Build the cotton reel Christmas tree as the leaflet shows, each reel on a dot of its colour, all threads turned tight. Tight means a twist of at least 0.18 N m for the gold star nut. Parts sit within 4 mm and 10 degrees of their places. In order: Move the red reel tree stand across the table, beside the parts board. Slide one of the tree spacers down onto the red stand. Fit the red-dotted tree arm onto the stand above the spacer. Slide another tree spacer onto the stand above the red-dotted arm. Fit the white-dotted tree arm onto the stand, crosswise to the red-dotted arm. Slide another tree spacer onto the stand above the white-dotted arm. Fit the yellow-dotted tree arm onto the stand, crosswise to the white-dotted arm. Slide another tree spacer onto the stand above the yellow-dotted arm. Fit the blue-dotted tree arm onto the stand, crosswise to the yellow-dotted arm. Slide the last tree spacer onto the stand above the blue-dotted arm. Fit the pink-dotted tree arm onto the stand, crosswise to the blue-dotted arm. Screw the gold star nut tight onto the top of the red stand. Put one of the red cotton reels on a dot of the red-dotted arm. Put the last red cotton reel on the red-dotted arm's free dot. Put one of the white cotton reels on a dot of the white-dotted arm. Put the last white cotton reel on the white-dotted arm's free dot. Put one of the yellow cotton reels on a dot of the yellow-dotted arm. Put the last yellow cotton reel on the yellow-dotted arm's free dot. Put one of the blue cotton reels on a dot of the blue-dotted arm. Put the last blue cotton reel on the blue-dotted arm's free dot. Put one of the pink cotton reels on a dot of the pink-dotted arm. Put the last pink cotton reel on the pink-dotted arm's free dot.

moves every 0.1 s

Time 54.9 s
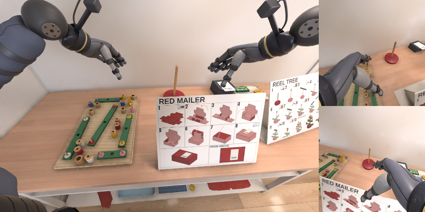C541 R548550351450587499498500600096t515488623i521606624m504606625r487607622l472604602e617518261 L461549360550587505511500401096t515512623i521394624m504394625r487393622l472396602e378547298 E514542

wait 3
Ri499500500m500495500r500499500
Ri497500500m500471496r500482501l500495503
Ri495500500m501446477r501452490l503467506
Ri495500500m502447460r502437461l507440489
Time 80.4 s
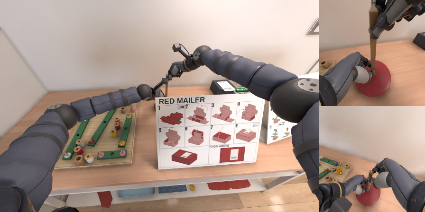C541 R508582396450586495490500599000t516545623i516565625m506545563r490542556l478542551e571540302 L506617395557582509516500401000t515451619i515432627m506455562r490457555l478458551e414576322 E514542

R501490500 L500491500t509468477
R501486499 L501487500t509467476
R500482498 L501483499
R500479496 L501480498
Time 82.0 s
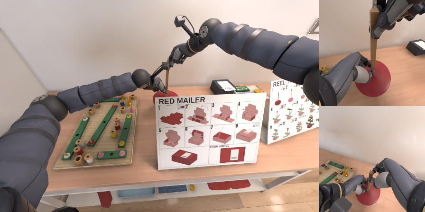C541 R507559387450586495490500599000t514545623i516565625m506545562r490543556l478542551e576525296 L505595386557582509517500401000t515451619i515431627m506455562r490457555l478458551e409566322 E514542

R501474486e505485493 L499476488
R501482491e503492496 L499484492
Re500497499
R501495497500499500500
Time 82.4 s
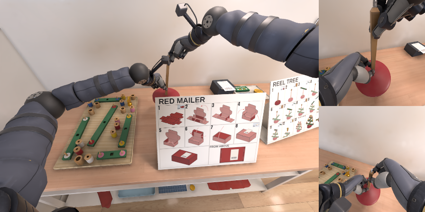C541 R507554385450586495490500599000t514545623i516565625m506545562r490543556l478542551e577521295 L505589384557582509517500401000t515451619i515431627m506455562r490457555l478458551e408563322 E514542

hold
hold
hold
B500500504
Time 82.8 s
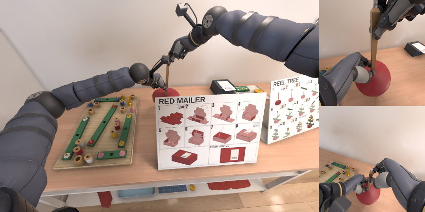C541 R507554384450586494489500599000t514545623i516565625m506545562r490543556l478542551e577521294 L505589384557582509517499401000t515451619i515431627m506455562r490457555l478458551e408563322 E514542

B500500512
Lt509466473i509548476 B500500522
R498494497 L496496498 B500500532
B500500540
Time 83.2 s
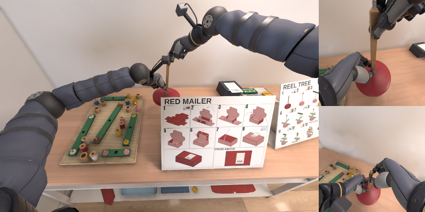C542 R507554384450586494489500599000t514545623i516565625m506545562r490543556l478542551e576521294 L505589383557582509516499401000t515451619i515431627m506455562r490457555l478458551e408563322 E514542

R498494497 L496496498 B500500547
B500500554
Lt509467474 B500500560
L498496497 B500500565
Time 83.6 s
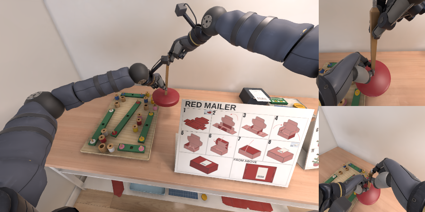C542 R507554385450586494489500599000t514545623i516565625m506545562r490543556l478542551e576521295 L504589384557582509517499401000t515451619i515431627m506455562r490457555l478458551e408563322 E514542

B500500570
R499493496 L498495497 B500500574
L498495497 B500500577
B500500579
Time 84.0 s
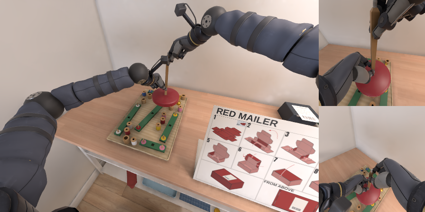C542 R506554385450586494489500599000t514545623i516565625m506545562r490543556l478542551e576521295 L504589384557582509517499401000t515451619i515431627m506455562r490457555l478458551e408563322 E514542

B500500580
B500500580
B500500579
B500500577
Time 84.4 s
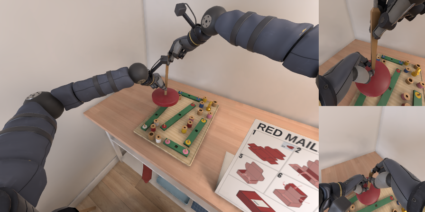C542 R506554385450586494489500599000t514545623i516565625m506545562r490543556l478542551e574521297 L504589384557582509517499401000t515451619i515431627m506455562r490457555l478458551e404563319 E514542

B500500573
B500500569
B500500564
R502494496 B500500558
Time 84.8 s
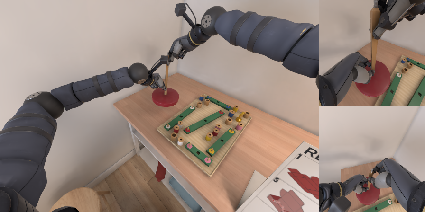C542 R506554385450586494489500599000t514545623i516565625m506545562r490543556l478542551e576521295 L504589384557582509517499401000t515451619i515431627m506455562r490457555l478458551e408563322 E514542

L501496497 B500500552
B500500545
R502494496 B500500536
L501496497 B500500528
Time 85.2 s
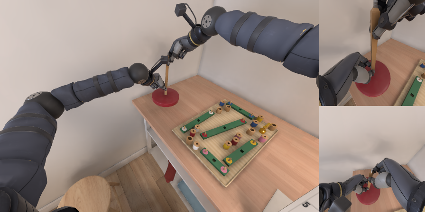C542 R507554385450586494489500599000t514545623i516565625m506545562r490543556l478542551e577521295 L504589384557582509517499401000t515451619i515431627m506455562r490457555l478458551e408563322 E514542

R503493496 B500500519
B500500510
R503493496 L502495497
hold
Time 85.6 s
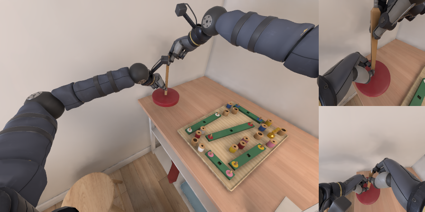C542 R507554384450586494489500599000t514545623i516565625m506545562r490543556l478542551e577521294 L505589384557582509517499401000t515451619i515431627m506455562r490457555l478458551e408563322 E514542

R502494497
hold
hold
R505494495501495500500 L503496494500495500500
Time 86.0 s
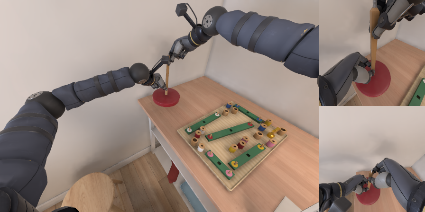C542 R507554385450586494489500599000t514545623i516565625m506545562r490543556l478542551e577521294 L505589384557582509517499401000t515451619i515431627m506455562r490457555l478458551e408563322 E514542

R510494492501490500500 L509496490500490500500
R514494490500487500500 L514496487500488500500
R515494489500485500500 L516496487500486500500
R514495489501484501500 L515497487500484500500
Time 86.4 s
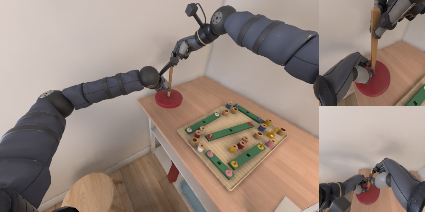C541 R512554382452587485471501596000t514545623i516565625m506545562r490543556l478542551e579527296 L510589380554582519534499406000t515451619i515431627m506455562r490457555l478458551e415564325 E514542

R513497489501484501500 L514499487500484500500
R514502490501484500500 L513504487500485500500
R513508490500485500500 L513510487500486500500
R509518491500488500500 L510520489500489501500e523508503
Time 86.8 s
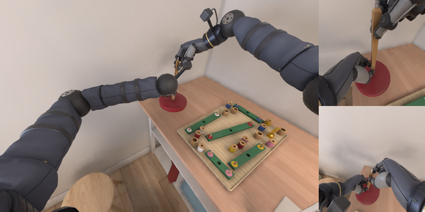C541 R518557378457586475450500586000t514545623i516565625m506545562r490543556l478542551e580533297 L516592376548582531555499417000t515451619i515431627m506455562r490457555l478458551e428567328 E514542

R506525493500492500500 L507526493500492500500e514512500
R504528495500496500500 L502530495500496500500e507515498
R501527497e508514499 L500529497e501515497
R500522497e506511499 L499524497500500500500e499512497
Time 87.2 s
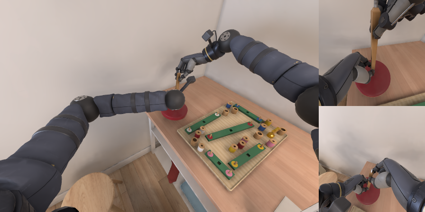C542 R520571377459586471443500582000t514545623i516565625m506545562r490543556l478542551e583541298 L518607375545582535562500421000t515451619i515431627m506455562r490457555l478458551e433573328 E514542

R499515497e504509500 L499517497e500509498
R500509497e503506500 L499511497e499505499
R501504497e501504501 L499506497
R501503497e502502499 L498504497
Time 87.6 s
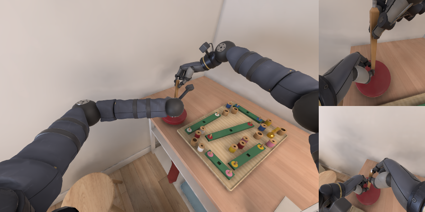C541 R520579377459586471443501582000t514545623i516565625m506545562r490543556l478542551e584544298 L518614375545582535562500421000t515451619i515431627m506455562r490457555l478458551e433576327 E514542

R500502497t508536477i507461479e501501500 L498504498
R500502498e500502500 L499504498
R500502498e501503499 L499503498
Re500503501 L500502497
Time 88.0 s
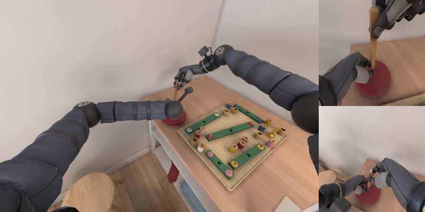C541 R519581377458586471443500582000t515545623i516565625m506545562r490543556l478542551e585546298 L518617375545582535562500421000t515450619i515431627m506455562r490457555l478458551e433577327 E514542

hold
hold
R503499498
R502503498t504528485i505468486 L500502499t505475484i506539485
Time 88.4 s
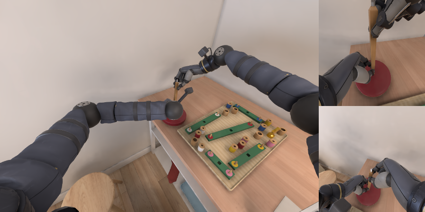C541 R519581377458586472443500582000t515545623i516566625m506545562r490543556l478542551e585546299 L518617375545582536562500421000t516450618i515430627m506455562r490457555l478458551e433577327 E514542

R501503500t501510496i501488497 L499502501t502491495i502514497
R499502502t500499500i500501500 L497502503t500501500i500499500
R498503504t500498500i500502500 L496502505t500502500i499498500
R498503505t500498500i500504500 L496502506t500502500i499496500
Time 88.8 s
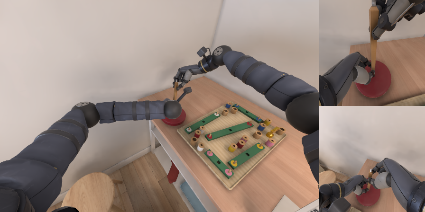C541 R519582379458586472443500582000t516541624i516567625m506545562r490543556l478542551e583547300 L517617377545582535561500421000t515454620i515429627m506455562r490457555l478458551e432578328 E514542

R498502504t500498499i500505500 L497502505t500502499i499495499
R498502503t499480500i499512500m500499505r500500503l501498504 L497501504t500517503i500493499m500501505r500500503l500502504
Rt499475499m500498507r500499504l500499503 Lt500527503i500495498m500502507r500501504l500501503
R500500501t500476499i500505500m500499508r500498507l501498506 L498500501t500530504i500498499m500502508r500502507l501502506
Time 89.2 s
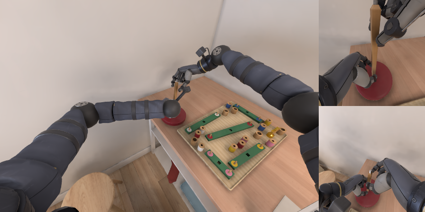C541 R518582379458586471443500582025t515521624i515578625m506544568r490542559l478540554e581547300 L516617377545582535562500421020t515475623i515423626m506457568r490458559l478459554e431577327 E514542

R505495502t500491500i500498500m500500506r500499504 L497496496t500514502i500501499m500500506r500501503l500500503
R509490504t500500501m500500505r500500504l500500503 L493491492t500502501m500499505r500500502l500500503
R511488507r500500502l500500502 L489489491i500502500r500500502l500500502
R511487508r500500502l500500502 L487488491
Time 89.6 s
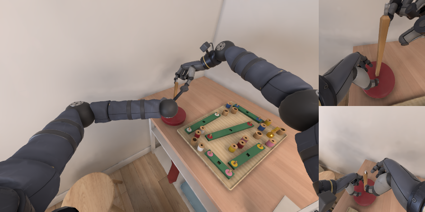C541 R522578382458586471443500582027t515517624i515576625m506543574r490541564l478540558e579546301 L513614374545582535562500421027t515482624i515424625m506456573r490459563l478460558e428577327 E514542

R513486509t500501500r500500502 L486487489r500500502
R514485510r500500502 L486487489m500500501r500500502l501500501
R512487508r500499501l501500501 L488489491r500500502
R508490506 L490491493e490493499
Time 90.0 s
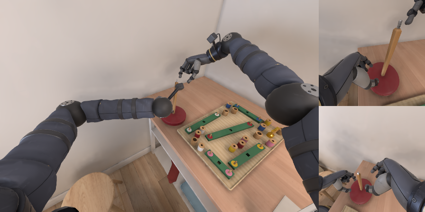C541 R528572386458586471443500582026t515518624i515576625m506543574r490541566l479539559e570543303 L507608370545582535562500421026t515482624i515424626m507456574r490459565l479460559e422575326 E514542

R507492505e459493505 L491492494r500501501l500501501
R505494501e461495504 L495495495
Re481498501
hold
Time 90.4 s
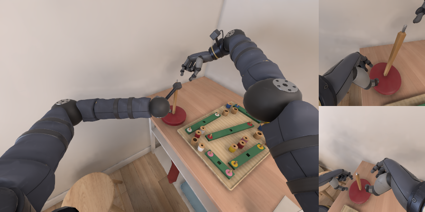C541 R529570386459586471443500582026t515518624i515576625m506543574r490540566l479539560e557541304 L505607368545582535562500421026t515482624i515424626m507456574r490460566l478461560e420573325 E514542

L501499500
hold
hold
hold
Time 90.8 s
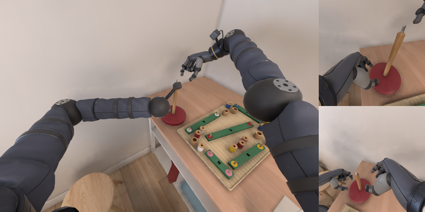C541 R529571386459586471443500582026t515518624i515576625m506543574r490540566l479539560e557541304 L505607368545582535562500421026t515482624i515424626m507456574r490460566l478461560e419573325 E514542

L499500500
hold
hold
hold
R500499500 L500499500
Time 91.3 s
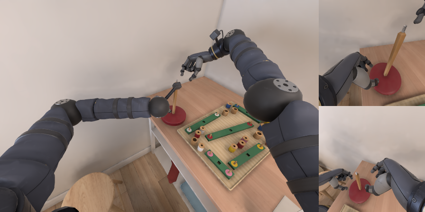C541 R529571387459586471443500582026t515518624i515576625m506543574r490540566l479539560e557541304 L505607368545582535562500421026t515482624i515424626m507456574r490460566l478461560e419573325 E514542

R500495500e500496500 L500495500e500495500
R501490500e498490500 L501489500e500490500
R500485499e498484500 L500484499e500485500
R499481499e502481500 L500481499e500482500
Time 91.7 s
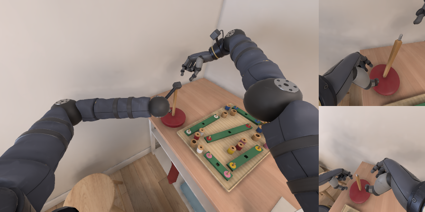C541 R529570386458586471443500582026t515518624i515576625m506543574r490540566l479539560e557541304 L505606368545582535562500421026t515482624i515424626m507456574r490460566l478461560e419573325 E514542

R500476500e505478500 L500476500e500478500
R501473500e505476499 L500474500e500476501
R500475500e503478500 L500476500e500477501
R500478500e500479500 L500478500e500479500
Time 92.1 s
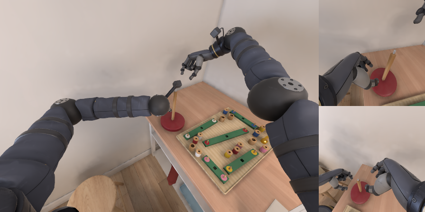C541 R529569387459586472443500582026t515518624i515576625m506543574r490540566l479539560e559540304 L505605368545582535562500421026t515482624i515424626m507456574r490460566l478461560e419573326 E514542

R500478500e500479500 L500478500e500478500
R500479500e500479500 L500478500e500478500
R501479500e500479500 L500478500e500478500
R500479500e499479500 L500479499e500478500
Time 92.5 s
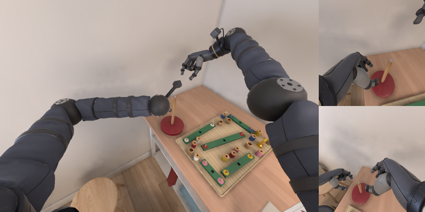C541 R529569386459586472443500582026t515518624i515576625m506543574r490540566l479539560e559542304 L505605368545582535562500421026t515482624i515424626m507456574r490460566l478461560e419574325 E514542

R500477500e500478500 L500477499e500478500
R500477500e500478500 L500477500e500478500
R500477500e500478500 L500478500e500478500
R500477500e500478500 L500478500e500478500
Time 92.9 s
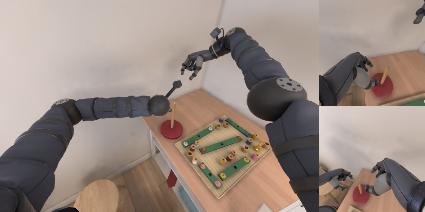C541 R529569386458586472443500582026t515518624i515576625m506543574r490540566l479539560e559542304 L505605368545582535562500421026t515482624i515424626m507456574r490460566l478461560e419574325 E514542

R500478500e500478500 L500478500e500478500
R500479500e500479500 L500478500e500478500
R500479500e499479500 L500479500e500478500
R500479500e499479500 L500479500e500478500
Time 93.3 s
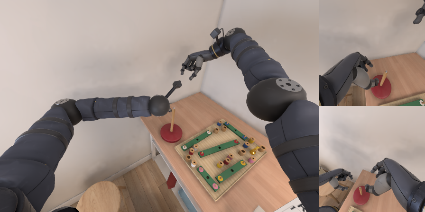C541 R529569387458586472443500582026t515518624i515576625m506543574r490540566l479539560e559541304 L505605368545582535562500421026t515482624i515424626m507456574r490460566l478461560e419573325 E514542

R500482500e496480500 L500482499e500479500
R500486500e494484501 L500487499e500483500
R500492500e497491500 L500492500e500491500
R500497500 Le500497500
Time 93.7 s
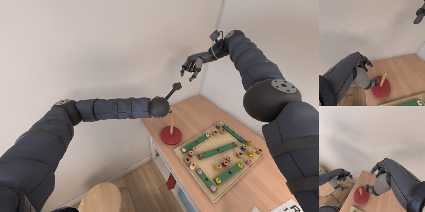C541 R529571387459586472443500582026t515518624i515576625m506543574r490540566l479539560e557542305 L505607368545582535562500421026t515482624i515424626m507456574r490460566l478461560e419574325 E514542

hold
hold
hold
hold
R504501502500502500500t500501500i500499500e527501496 L496501498500501500500
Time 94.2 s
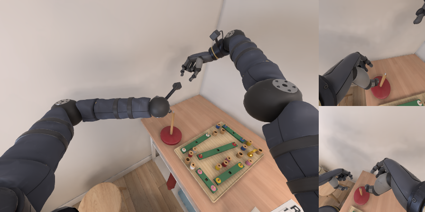C541 R529571387459586471443500582026t515518624i515576625m506543574r490540566l479539560e557542304 L505607368545582535562500421026t515482624i515424626m507456574r490460566l478461560e419573325 E514542

R507504501500504500500t501506499i501493499m500500499r500500499l500500499 L492502496500502501500
R509506497501505500500t500502500i500498500m500500501r500500501l500499500 L491503496500502502500
R509507495501505500500t500506499i500494499m500500499r500500499l500500499 L492503496
R512511496500508500500t499498501i499502501m500500501r500500501l500500501 L486504493499503502500
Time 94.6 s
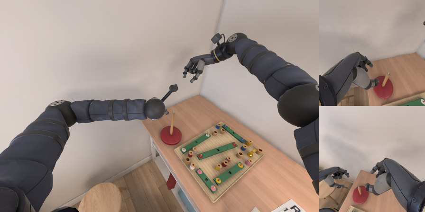C541 R532573386457587474448500585021t515521624i516572625m506543574r490540566l479539559e578543301 L501608367545583534560501420026t515482624i515424626m507456574r490460566l478461560e415573324 E514542

R520522496500514499500 L471508489499508506500
R528531494501519499500t500497501 L460513486499512509500
R533539493501521499500i500501500e547507474 L455516482499513510500e452490475
R535545492500521499500e538505476 L451517480499514511500e451487469
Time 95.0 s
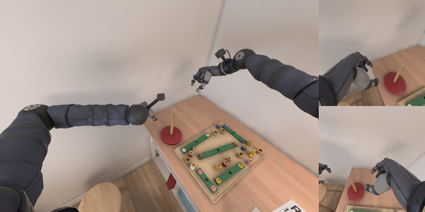C541 R544587385453588487473500596024t515520625i515574626m506543574r490540566l479539560e598546292 L485614360539588526546506411026t515482624i515425626m507456574r490460566l478461560e398571315 E514542

R536547492500522499500e531503478 L448518480500514511500e450487462
R536547493500523499500e524500480 L447519481501514511500
R538545493500524498500e517494484 L447520481501514511500
R540542492500525498500e509485490 L448519481501514510500
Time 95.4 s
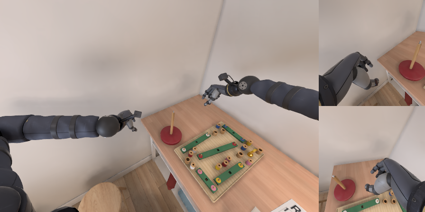C541 R561608382454589504508500600024t515520625i515574626m506543574r490540566l479539560e609546283 L462622351528594519524512404026t515482624i515425626m507456574r490460566l478461560e377565297 E514542

R538539492500524499500e504488495 L452517481502513510500
R534537494500522499500e502501499 L455516481503512509500
R531542495499520499500e505521498 L455515480504511509500
R529549496499520499500e508538496 L452514476504512510500
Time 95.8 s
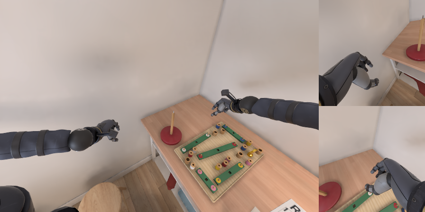C541 R576626380459589518540500592024t515520625i515574626m506543574r490540566l479539560e612547281 L440630343518597519503519402026t515482624i515425626m507456574r490460566l478461560e366557275 E514542

R527553497500519498500e503544496 L452511471505513510500
R523554497500517498500e497544500 L454507468505513509500
R520555497500515499500e492542501 L461504470504511508500
R517555497500513499500e488542502 L472502477504507505500e500482467
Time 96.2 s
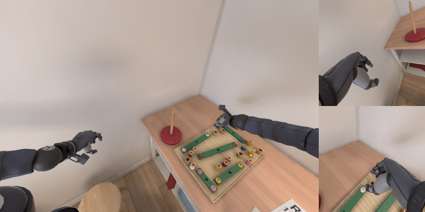C541 R587650379466590527562500578024t515520625i515574626m506543574r490540566l479539560e611566281 L420634329508597524482525405026t515482624i515425626m507456574r490460566l478461560e362546253 E514542

R513547499500510499500e487535501 L484501486502504503500
R509536499500507500500e488526502 L494501495500502501500
R505521500500504500500
R501508500
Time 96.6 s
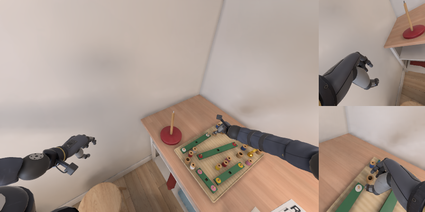C541 R591666378469590530570500571024t515520625i515574626m506543574r490540566l479539560e606578282 L416634325507597525477526406026t515482624i515425626m507456574r490460566l478461560e362543247 E514542

hold
hold
hold
hold
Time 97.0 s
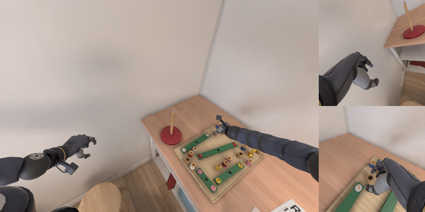C541 R591667378470590530571500571024t515520625i515574626m506543574r490540566l479539560e605578282 L416634326507597525477526406026t515482624i515425626m507456574r490460566l478461560e362543248 E514542

L500500500
hold
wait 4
R500499500 L501500500
hold
